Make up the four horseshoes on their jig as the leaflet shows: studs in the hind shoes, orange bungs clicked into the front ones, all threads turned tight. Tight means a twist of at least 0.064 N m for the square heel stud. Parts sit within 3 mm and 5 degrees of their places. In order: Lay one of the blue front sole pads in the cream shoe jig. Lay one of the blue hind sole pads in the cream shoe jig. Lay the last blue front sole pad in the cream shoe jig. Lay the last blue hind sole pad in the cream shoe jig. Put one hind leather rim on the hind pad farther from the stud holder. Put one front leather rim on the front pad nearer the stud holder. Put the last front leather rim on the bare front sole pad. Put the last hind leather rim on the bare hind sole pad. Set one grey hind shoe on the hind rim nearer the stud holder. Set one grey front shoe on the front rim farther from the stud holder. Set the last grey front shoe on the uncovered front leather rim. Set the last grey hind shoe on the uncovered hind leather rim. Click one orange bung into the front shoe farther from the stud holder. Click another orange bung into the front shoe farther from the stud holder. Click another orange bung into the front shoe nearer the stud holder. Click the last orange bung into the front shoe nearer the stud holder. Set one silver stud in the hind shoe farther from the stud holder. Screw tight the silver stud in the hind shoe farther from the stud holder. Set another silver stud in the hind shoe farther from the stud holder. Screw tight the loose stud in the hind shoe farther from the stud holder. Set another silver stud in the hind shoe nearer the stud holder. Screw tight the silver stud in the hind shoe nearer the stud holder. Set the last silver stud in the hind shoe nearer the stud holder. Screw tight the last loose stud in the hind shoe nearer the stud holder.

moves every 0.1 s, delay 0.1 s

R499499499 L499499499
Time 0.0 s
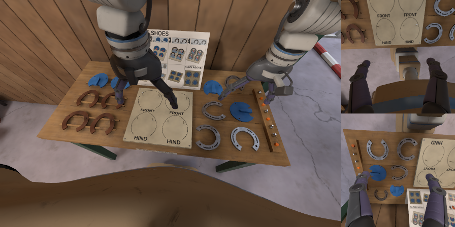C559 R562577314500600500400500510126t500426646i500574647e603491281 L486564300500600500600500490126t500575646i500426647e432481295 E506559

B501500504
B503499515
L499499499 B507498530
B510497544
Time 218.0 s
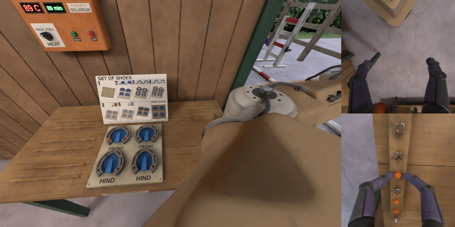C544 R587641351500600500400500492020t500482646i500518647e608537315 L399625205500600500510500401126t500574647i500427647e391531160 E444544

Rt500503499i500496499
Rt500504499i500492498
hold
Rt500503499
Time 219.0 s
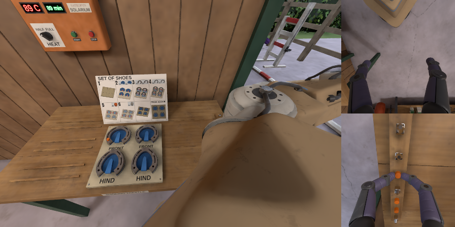C544 R587640351500600500400500492011t500486645i500513646e608536315 L399625205500600500510500401126t500574647i500427647e391531159 E444544

R489473499500502500500t500502500
R477475499500503500500t500502499e497494506
R461484500500505500500t500503499i500495498e494502517
R448494500499507501500t500504498i500494498
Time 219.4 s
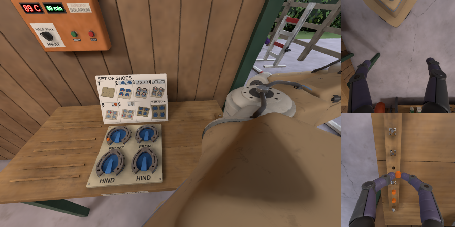C544 R580630351501600500400501496011t500486646i500513646e607532317 L399625205500600500510500401126t500574647i500427647e391530160 E444544

R441499501499507501500t500504499
R442499501500507500500
R442499500500507500500e465504549
R443499499500507501500
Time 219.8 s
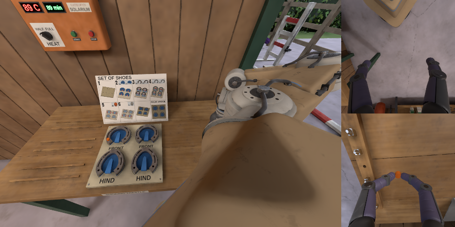C544 R554629352501600500400501506011t500486646i500513646e595535337 L399625205500600500510500401126t500574647i500427647e391530159 E444544

R442499499500508501500
R442498499500508500500
R443498497500507500500
R442498497500507501500t500503499i500496499
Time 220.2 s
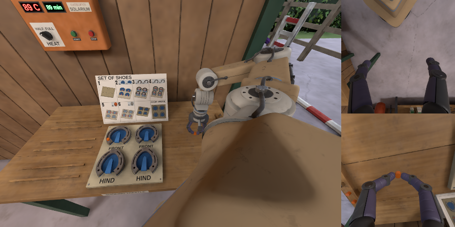C544 R529629352501600500401501517011t500486646i500513646e573539355 L399625205500600500510500401126t500574647i500427647e391530159 E444544

R442499496500508501500e441505523
R442499496500508501500e438500518
R443498496500507501500i500496499e437496511
R444498497500507500500t500502499i500497499e437491506
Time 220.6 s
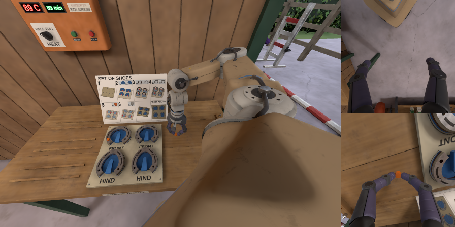C544 R503629350500600500404500528011t500486646i500514646e547539363 L399625205500600500510500401126t500574647i500427647e392530159 E444544

R443498496500507500500e437491500
R443498498501507501500t500501499i500498499e443494494
R442498497501507501500
R442499496500507501500t500503499i500496498
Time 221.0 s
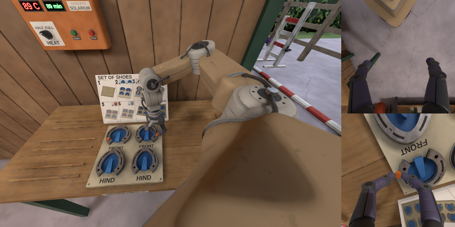C544 R478630349501600500408501539012t500486646i500514646e521538361 L399626205500600500510500401126t500574647i500427647e392531159 E444544

R442499496500507501500
R445499497501506501500
R452499497501506501500i500495499
R459499498500505501500t500504499
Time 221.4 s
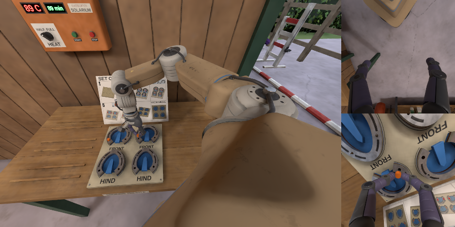C544 R453631348501600500412501548011t500486646i500514646e499539350 L400626205500600500510500401126t500574647i500427647e392531159 E444544

R472501499500503501500i500494498
R482503499501502501500t500503499i500495498
R491506500i500496498
R496507500t500502499i500496499
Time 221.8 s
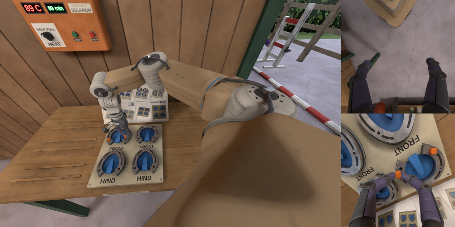C544 R441632347500600500415501552011t500486646i500513646e490542343 L400626205500600500510500401126t500574647i500427647e392531159 E444544

R499504500500501500500
hold
Rt500503499
hold
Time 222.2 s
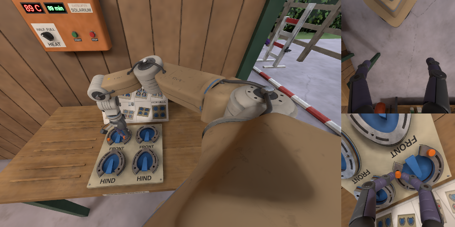C544 R440634348500600500415501553011t500486646i500514646e489543342 L400626205500600500510500401126t500574647i500427647e392531159 E444544

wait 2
Rt500502499
R503499500i500497499
hold
Ri500496498
Rt500503499i500495498
hold
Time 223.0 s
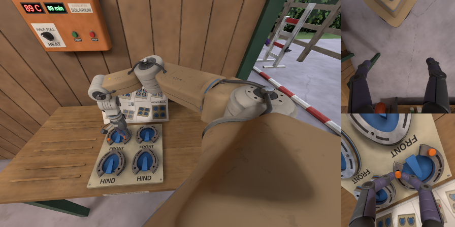C544 R440634348500600500415501553011t500486646i500513646e489543342 L400626205500600500510500401126t500574647i500427647e392531159 E444544

hold
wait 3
R502499498500500501500
R502499497501499501500
R502500498
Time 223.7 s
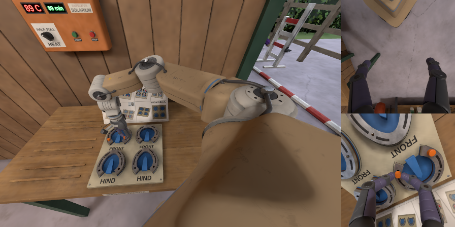C544 R440634347500600500415500552011t500486646i500513646e490543343 L400626205500600500510500401126t500574647i500427647e392531159 E444544

R501501499
R501501500
R502501500
hold
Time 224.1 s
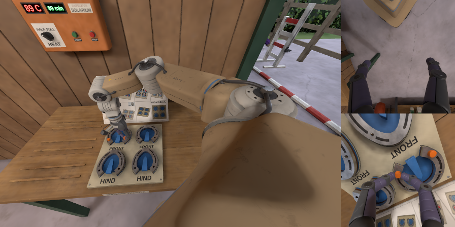C544 R440635347500600501415499552011t500486646i500513646e489543342 L400626205500600500510500401126t500574647i500427647e392531159 E444544

R502500499
R502500499
hold
hold
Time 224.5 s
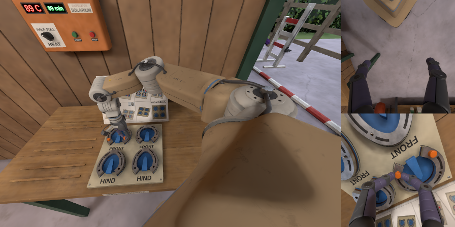C544 R440635347500600501415499552011t500486646i500513646e489543342 L400626205500600500510500401126t500574647i500427647e392531159 E444544

hold
hold
Rt500504499
Ri500494498
